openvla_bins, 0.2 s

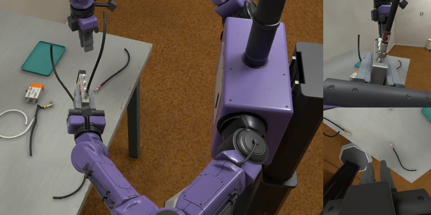R -235 -197 1369, -4 67 74, -52 -65 56, 16. L -222 -35 1226, -20 -77 61, 94 4 35, 24. Camera 2049, 4 -63 -78

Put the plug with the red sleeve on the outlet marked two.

126 138 152 126 176 182 43 128 128 128 128 128 128 1
